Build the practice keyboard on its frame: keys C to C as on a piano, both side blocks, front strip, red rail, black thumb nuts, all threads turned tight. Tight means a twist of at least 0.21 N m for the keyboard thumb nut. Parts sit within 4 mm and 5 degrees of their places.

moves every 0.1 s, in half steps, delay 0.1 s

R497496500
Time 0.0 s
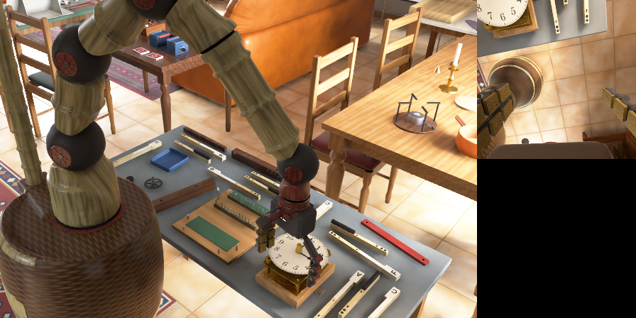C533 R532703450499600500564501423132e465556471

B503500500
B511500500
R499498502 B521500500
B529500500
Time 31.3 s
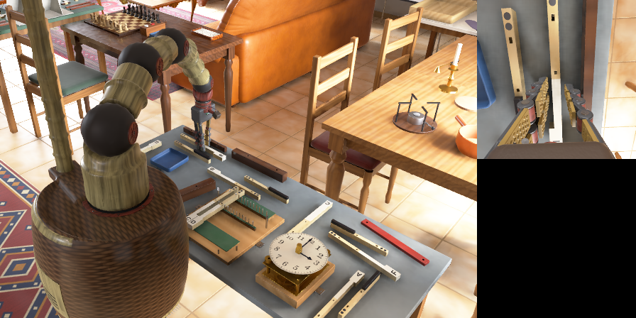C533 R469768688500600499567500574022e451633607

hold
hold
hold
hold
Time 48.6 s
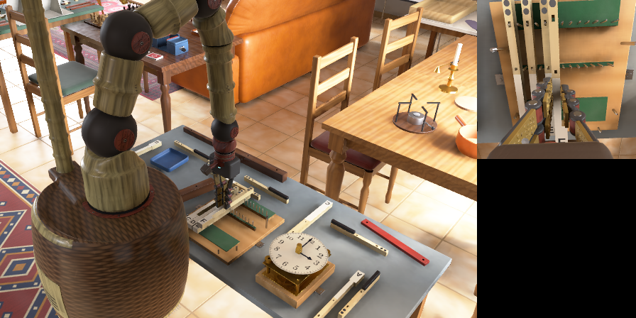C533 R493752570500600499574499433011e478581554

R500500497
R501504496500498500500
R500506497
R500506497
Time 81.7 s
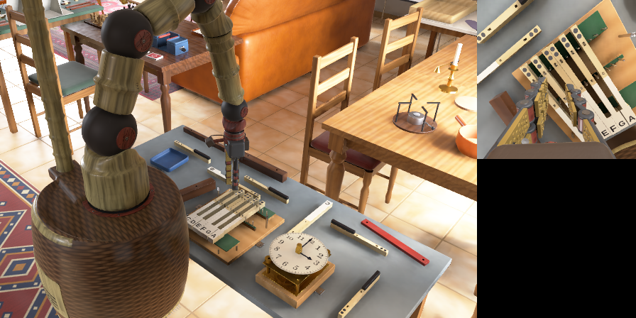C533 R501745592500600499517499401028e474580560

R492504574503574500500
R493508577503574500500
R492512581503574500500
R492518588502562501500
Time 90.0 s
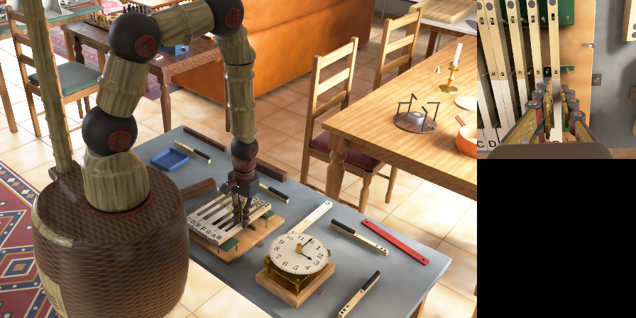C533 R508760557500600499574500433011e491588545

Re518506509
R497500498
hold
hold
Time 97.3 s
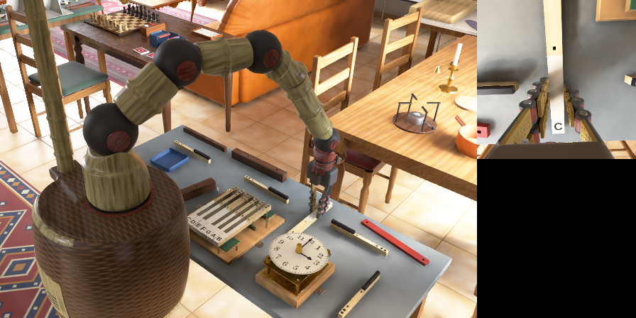C533 R572766581500600499425500566022e515614550

hold
hold
hold
hold
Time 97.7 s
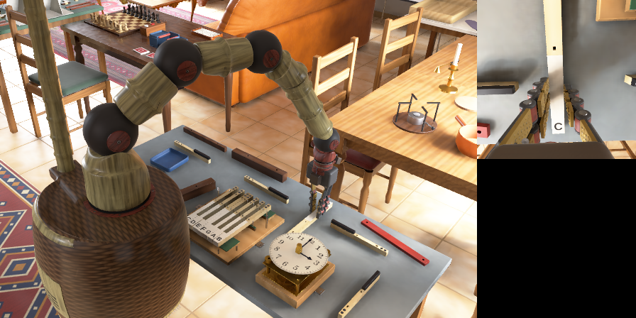C533 R572767581500600499425500566022e515614550

hold
R496494499
hold
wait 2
R498472499
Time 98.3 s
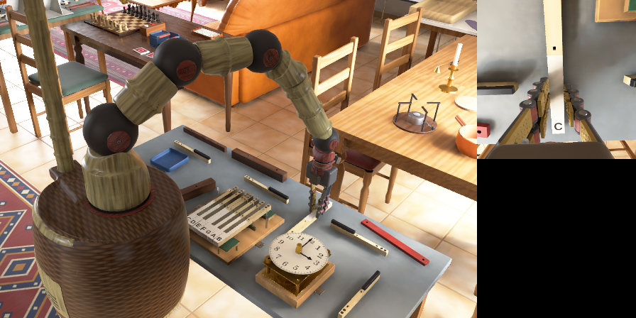C533 R572766581500600500425500566022e515614550

R497444498
R495412496
R486398492
R474390485
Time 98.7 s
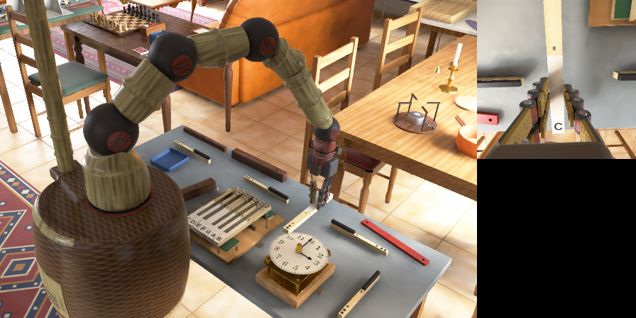C533 R571754581500600500425500566022e512606548

R457396478500496503500
R447422474500478503500
R443448473499460502500
R446474472499448502500
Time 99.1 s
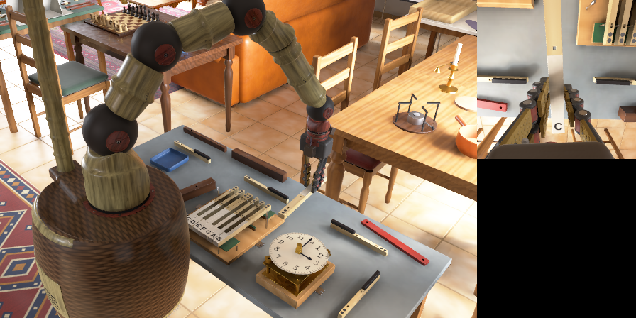C533 R563736576500600501419500558022e503587543

R455484477499442502500
R458492479499440502500
R460494480499438502500
R463494480499440502500
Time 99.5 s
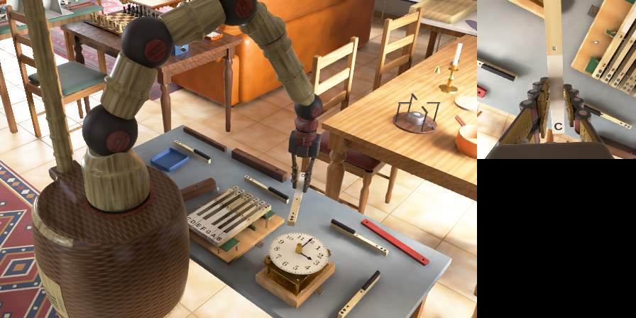C533 R553733572500600500402500520022e498581540

R464496481499440502500
R466498482500440500500
R468498483500440500500
R469496485498440499500
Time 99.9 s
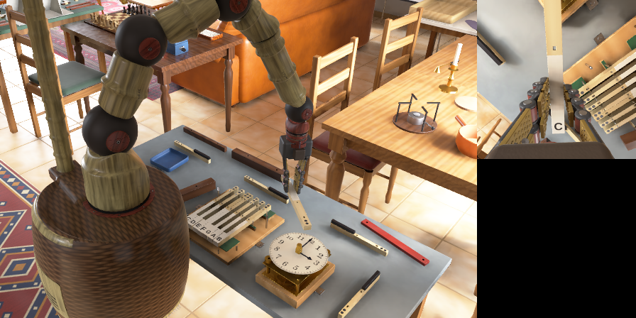C533 R546733568500600501403500476022e495577539

R468498483497440500500
R468500483499440502500
R470500483499440502500
R470500483500440500500
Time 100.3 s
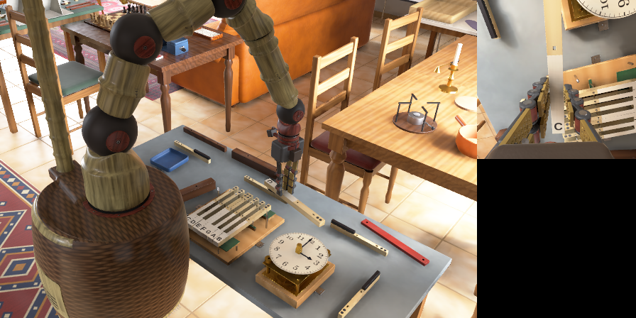C533 R540733565499600500423500436022e492575538

R472500484500440500500
R469500485500440500500
R469502485500440500500
R470502483500440500500
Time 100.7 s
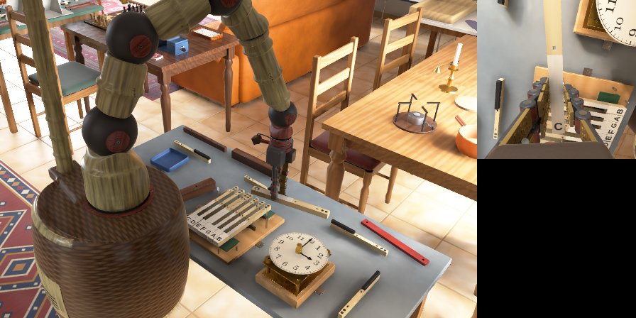C533 R534734562500600500458500409022e490574536

R469504482500440500500
R469504482500440500500
R468504483498440499500
R468506483498440499500
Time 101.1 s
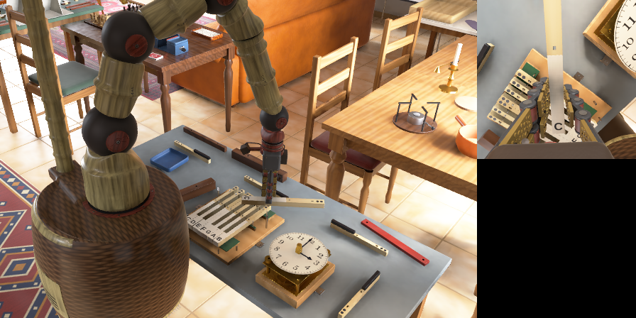C533 R528736559500600500501500400022e487572535

R464508481499438502500
R463508480500440500500
R463508480500440500500
R457512478500440500500
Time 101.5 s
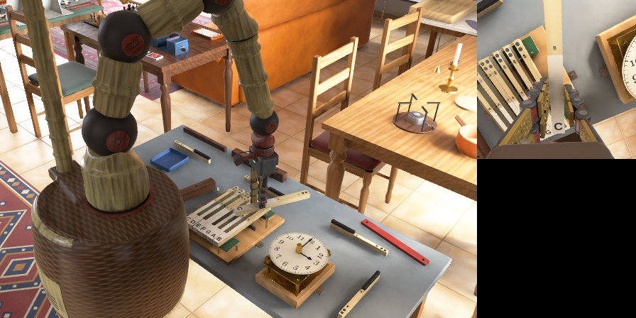C533 R520738555500600500544500410022e486572535

R452518474500442500500
R444532471500458500500
R441544469500476500500
R455550477
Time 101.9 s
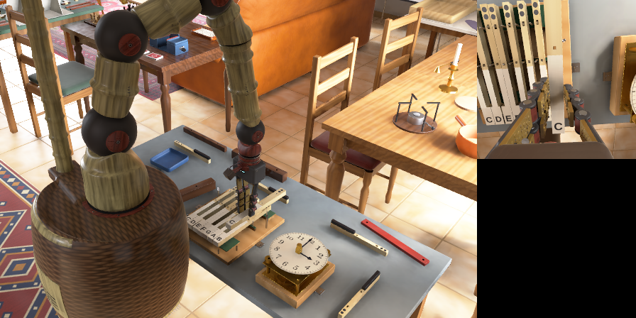C533 R510744550499600499573500431022e485573535

R478542489
R495524496
hold
hold
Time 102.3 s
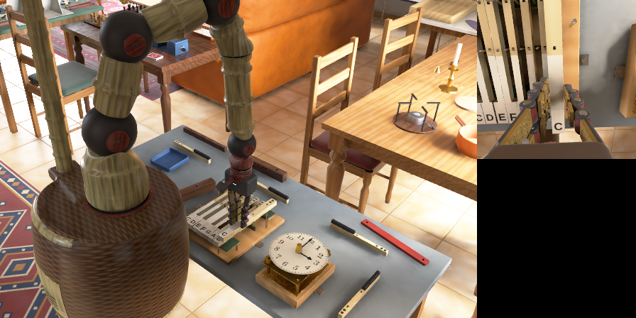C533 R506752548499600499574500433022e488580537

hold
hold
R500500497
R498502496
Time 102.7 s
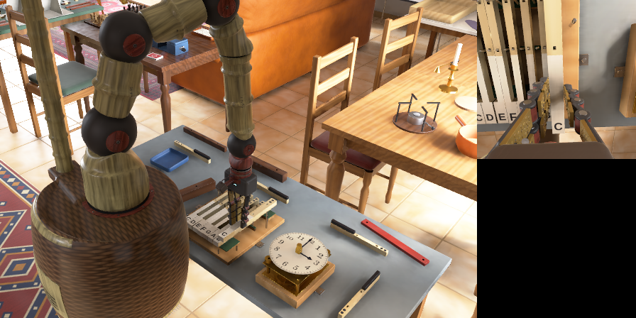C533 R506751548499600499574500433022e488580537

R498506496
R500506497501498498500
R500508497
R498506499
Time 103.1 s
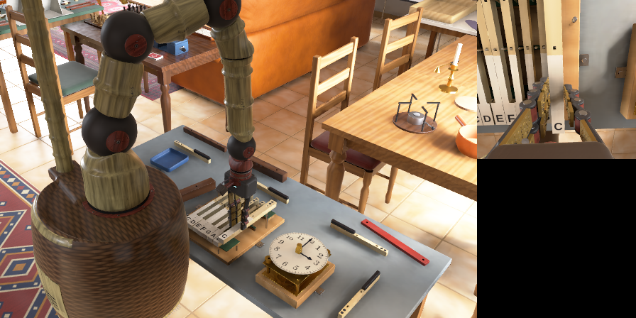C533 R506753547500600499575500433022e489581537

R498508499
R498508499
R498508499
R498508499
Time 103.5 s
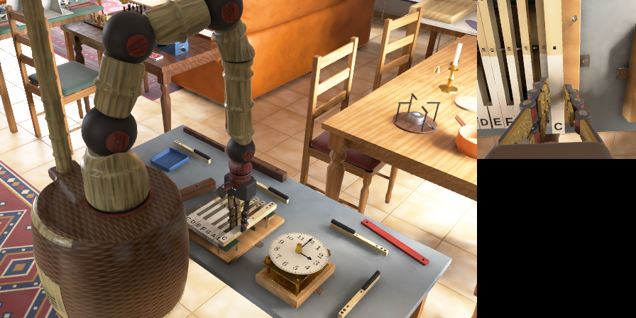C533 R506756547500600500574500433022e490583538

R498508499
R497508498
R498506499
R498506499
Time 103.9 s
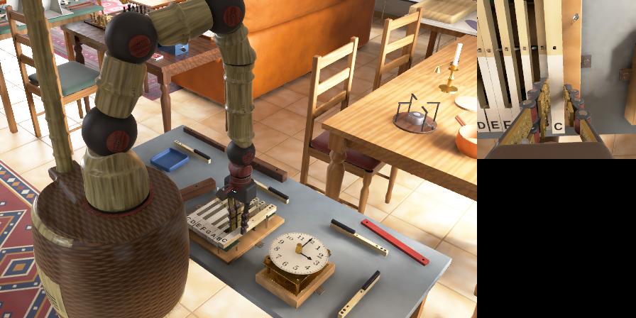C533 R506758547500600500574500433022e491585539

hold
R498500499
hold
hold
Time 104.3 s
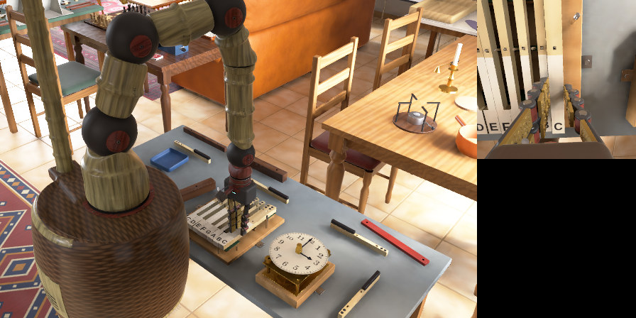C533 R506759547500600500574500433022e492586539

hold
R498498499499500502510
R498498499499500502503
hold
hold
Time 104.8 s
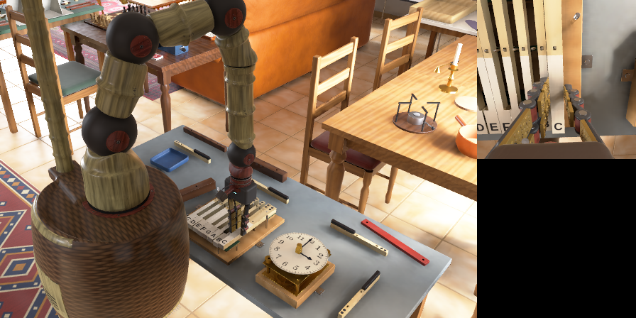C533 R506759547499600499574500433022e492586539

hold
hold
hold
hold
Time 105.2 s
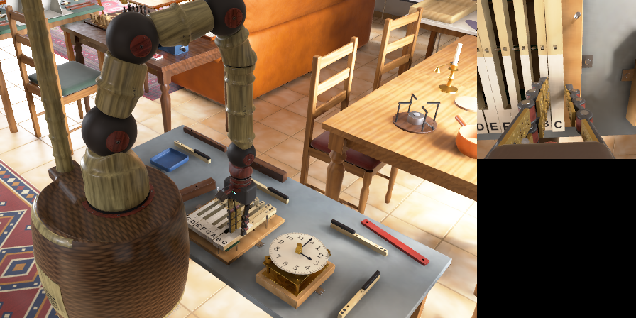C533 R506759547499600499574500433025e492586539

hold
hold
R501498498
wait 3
R497476500
R489454504
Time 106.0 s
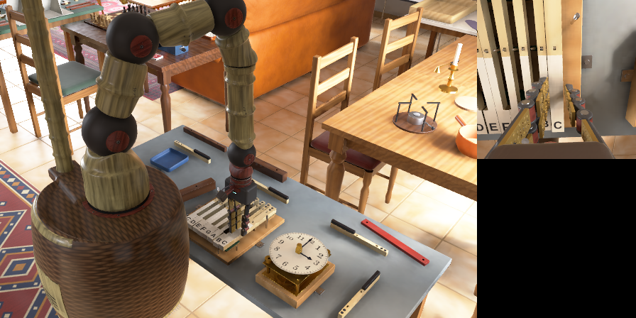C533 R506759547499600499574500433025e492586539

R466446522
R436456542502498501500
R416468560502488501500
R407478568500478500500
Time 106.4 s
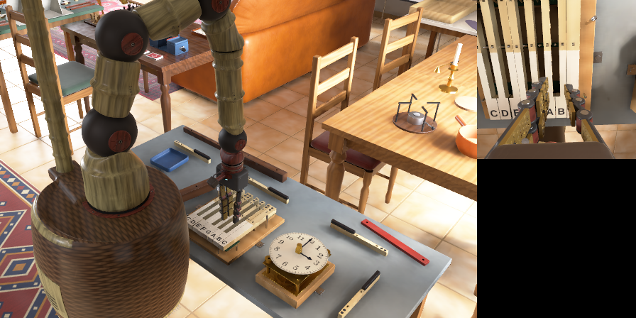C533 R497749553500600500575500434025e483578541

R403482570500470500500
R402484572500464500500
R402486569502458501500
R401486566502454501500
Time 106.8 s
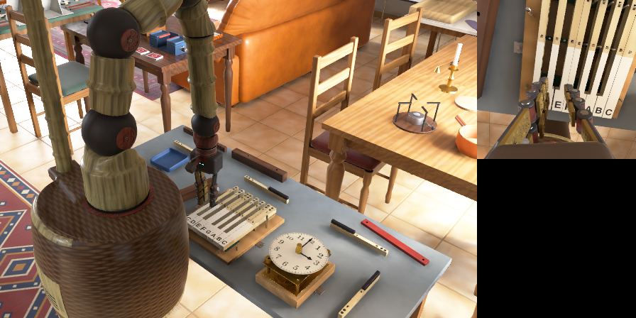C533 R477746568501600499588499453025e468574552

R400488565500452503500
R400490565500450503500
R396494563500448503500
R395496561502446501500
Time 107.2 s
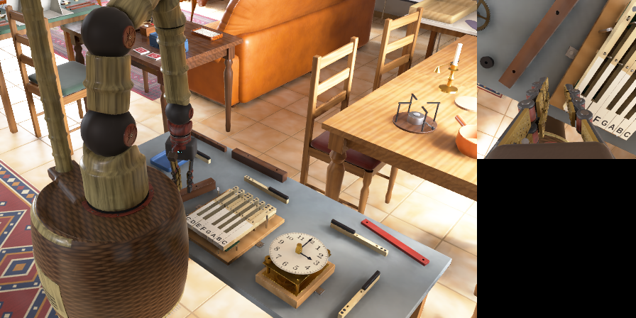C533 R457744582501600499599499486025e451572561

R394496559502446501500
R392498555500446503500
R391502553502448504500
R392506552502452504500
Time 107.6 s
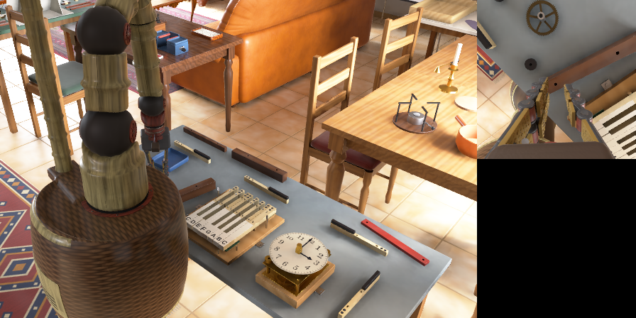C533 R435744595501600499597499524025e434573567

R390508548500454503500
R389506549500458503500
R388508547500462503500
R392510545502468504500
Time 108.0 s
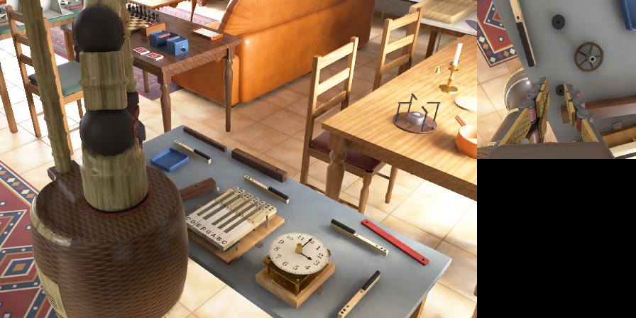C533 R412746605501600499585499553025e418577572

R399512542503478502500
R413514537502488501500
R438522524500494503500
R466526512
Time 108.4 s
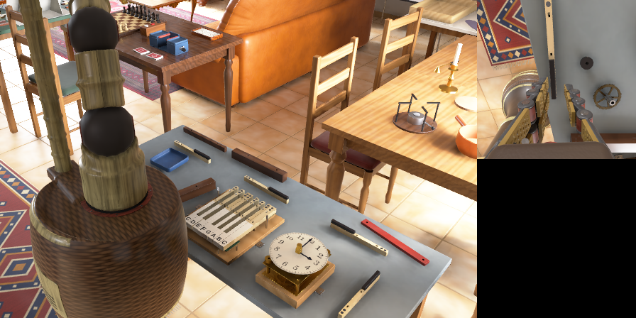C533 R392749614502600500576499565025e405582575

R488516503
hold
R500498497
R500498497
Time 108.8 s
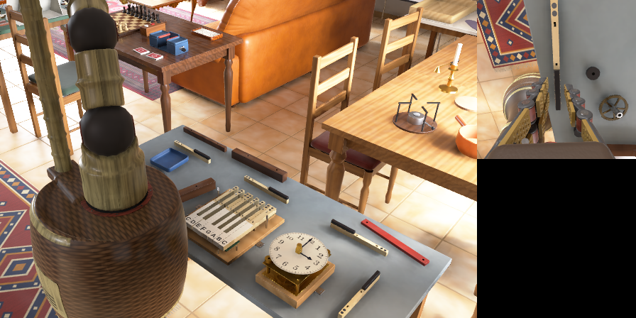C533 R390752615500600500576500565025e402585578

R498500499
R501514498
R502530497
R502544497
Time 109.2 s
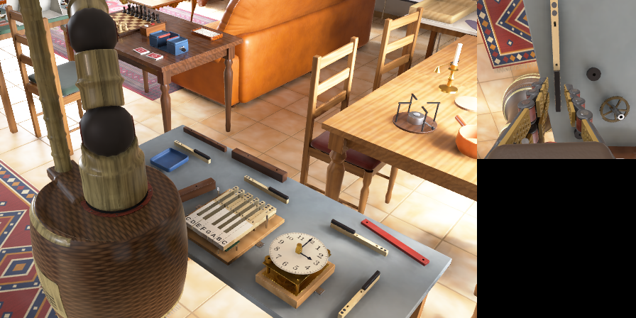C533 R390755615500600500576500565025e402587578

R501546498
R501540496
R500524497
R500510497
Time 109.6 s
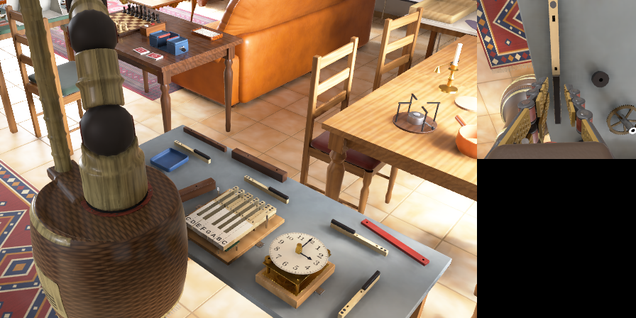C533 R390764615500600500576500565025e401595583

hold
hold
R500496497500500500475
hold
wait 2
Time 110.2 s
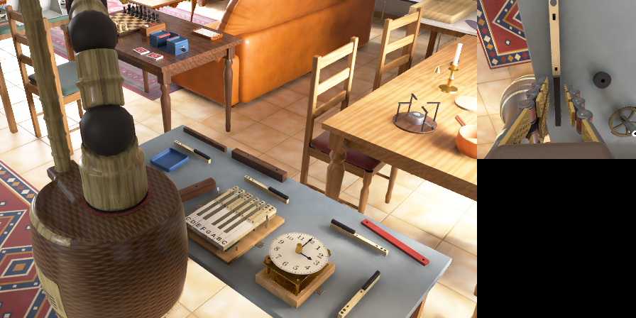C533 R390765615500600500576500565025e400596584

hold
hold
hold
hold
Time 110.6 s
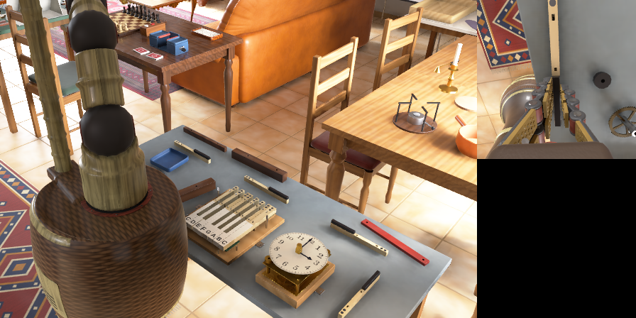C533 R390765615500600500576500565011e400596584

hold
hold
hold
hold
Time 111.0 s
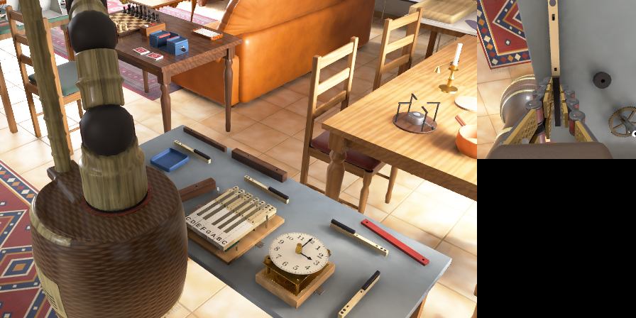C533 R390765615500600500576500565010e400596584

R501474498
R502450497
R517426490
R537420480500502500500
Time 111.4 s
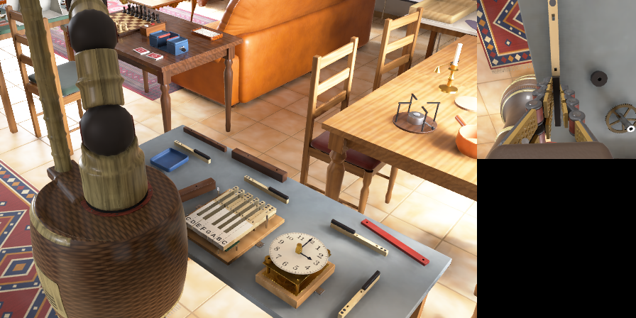C533 R390761615500600500576500565010e401592582

R562428474500508500500
R582444466498516499500
R596460461498530499500
R600470459498542499500
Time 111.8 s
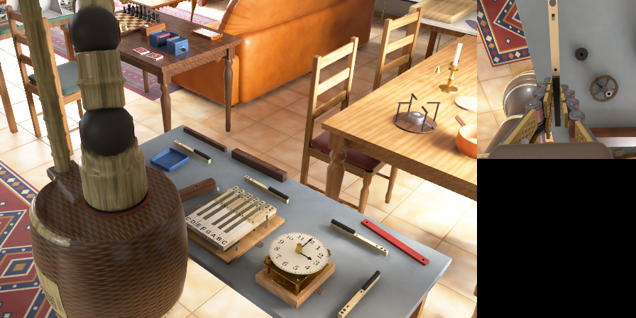C533 R402747610499600500579500561010e411579574

R598476458498550499500
R594478460500556497500
R591482461500558497500
R589486461498558499500
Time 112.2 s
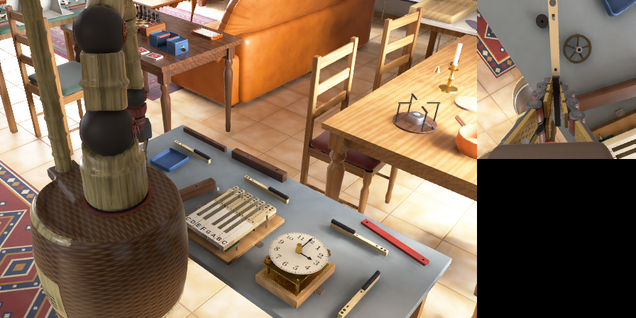C533 R422741603499600500595501530010e424573568

R586490462498558499500
R586492464498558499500
R587496463498558499500
R590498462498558499500
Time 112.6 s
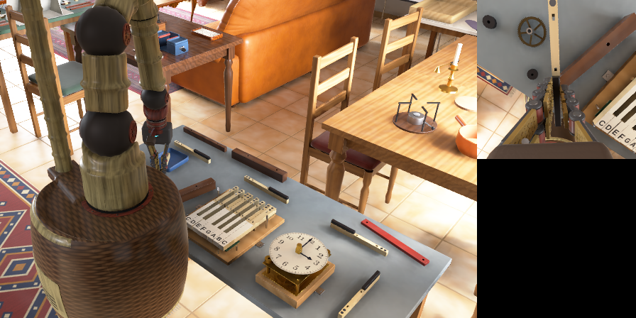C533 R440739595499600500599501489010e436570564

R595502459500558497500
R599504457500556497500
R601508455498550499500
R601512458498542499500
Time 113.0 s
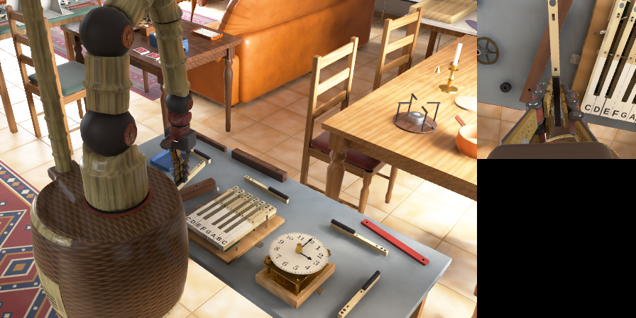C533 R460740588499600500587501450010e450570560

R594522460500526497500
R579532464498512496500
R549540474
R524540488
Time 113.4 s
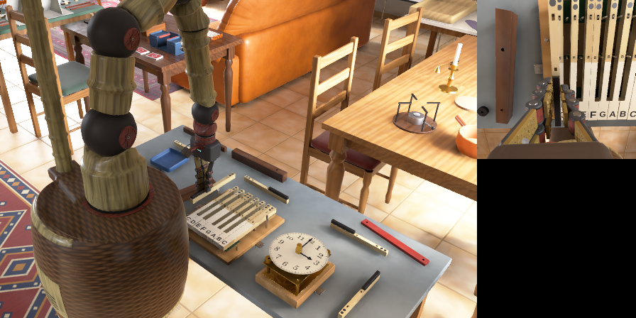C533 R479745580498600500575501434010e465574557

R506524495
hold
hold
R501498496
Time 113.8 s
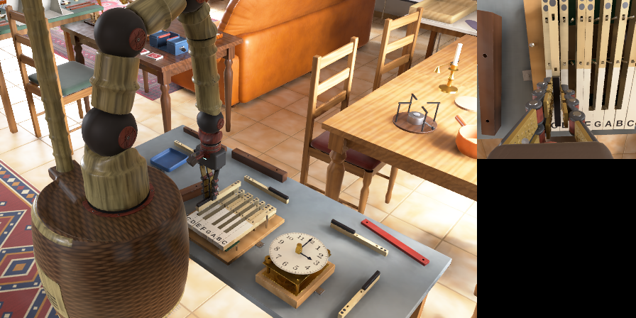C533 R482750579499600499574500433010e468579560

hold
hold
hold
hold
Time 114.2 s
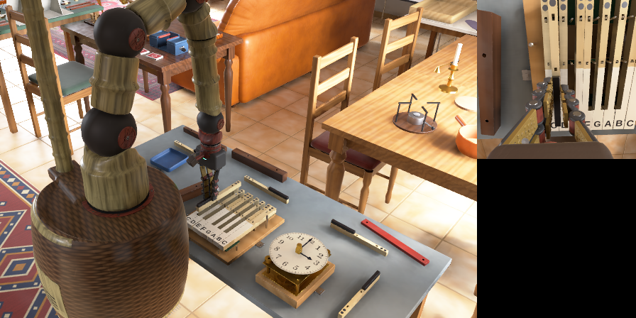C533 R482750579499600499575500433010e468579560

hold
R502498497502500501500
R502502497505502504500
R504502498505502504500
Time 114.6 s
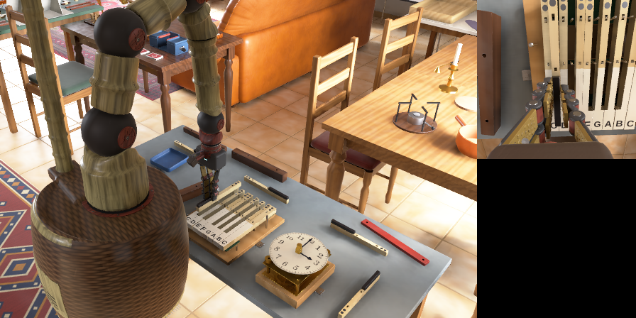C533 R482751579499600499574500433010e469579559

R502500497
R501498498
R500502497
R500506497
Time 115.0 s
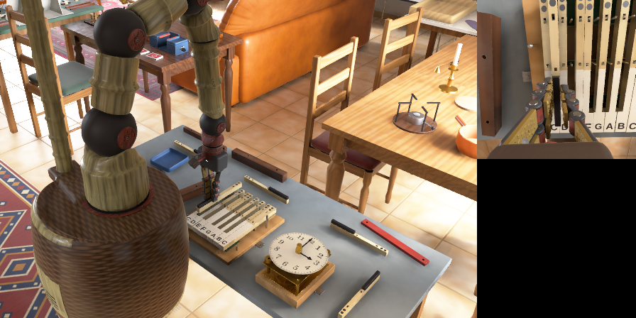C533 R483751579497600501574503433010e470580558

R500508497
R500508497
R498506496
R498506496
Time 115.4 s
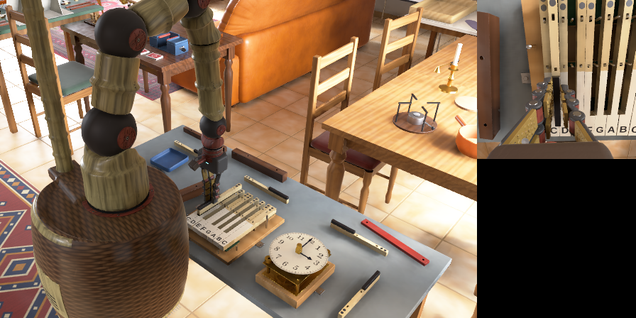C533 R483754579498600501574503433010e470582559

R500506497
R501508498
R501506498
R501506496
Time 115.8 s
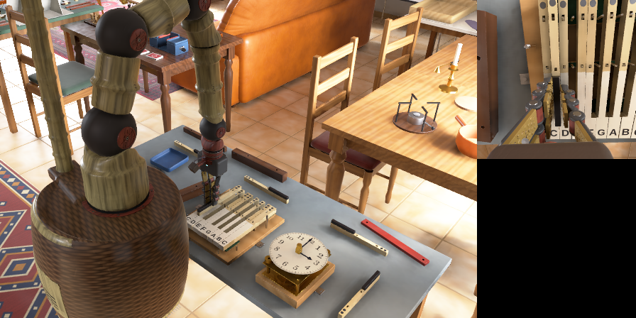C533 R483756579497600501574503433010e471584560

R499506494
R501506496
R501506498
R500506497502500501500
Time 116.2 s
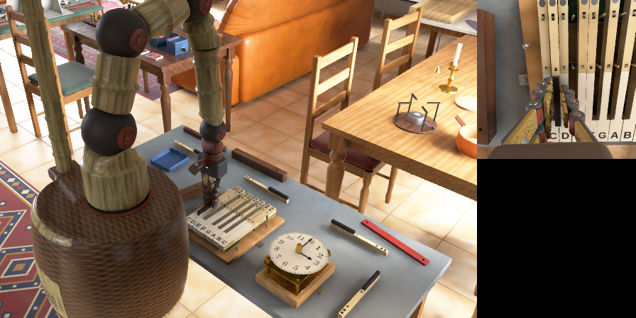C533 R483758579497600501574503433010e471586560

hold
R501498496
Re513498522
hold
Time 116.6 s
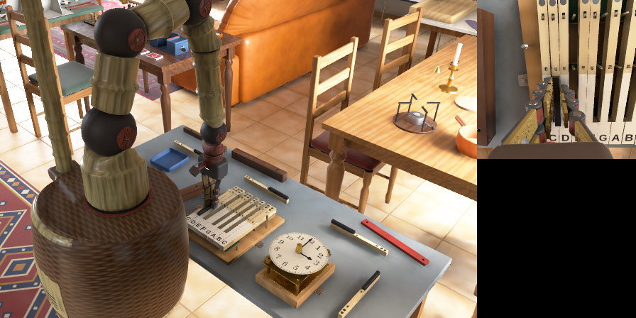C533 R483759579497600502574504433010e471587559

hold
hold
R500496497500500500510
R500496497498500499507
hold
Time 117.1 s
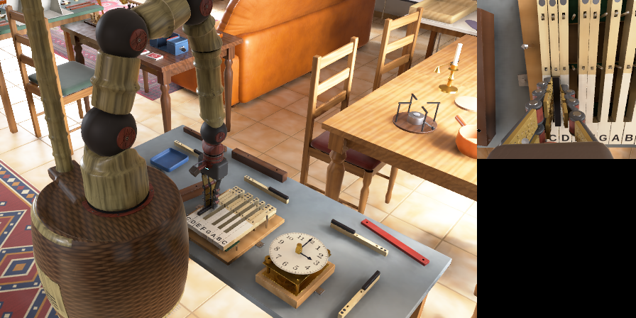C533 R483759579497600502574504433010e472587560

hold
hold
hold
hold
